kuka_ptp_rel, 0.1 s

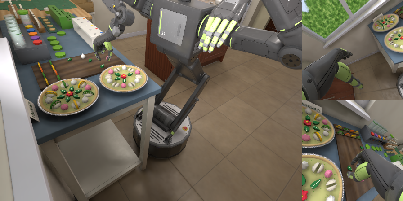R joints 121 26 -116 122 82 -94 139, 419 -142 934, 1 0 -100, 66 -75 1, 14, tips 15 26 125, 15 67 126, 6 44 74, -9 40 66, -21 39 59. L joints 113 77 -51 128 104 -112 53, 297 308 1146, 0 0 -100, -100 0 0, 96, tips 15 12 123, 21 -106 124, 4 -106 125, -13 -107 122, -28 -104 102. Torso joints 339. Base. Camera 809 503 1339, -57 -47 -68, -69 72 8

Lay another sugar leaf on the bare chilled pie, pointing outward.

R: PTP_REL {A1 -0.51, A2 0.37, A3 -0.31, A4 -0.45, A5 0.84, A6 -0.75, A7 2.72}
R: GRIP(14.2)
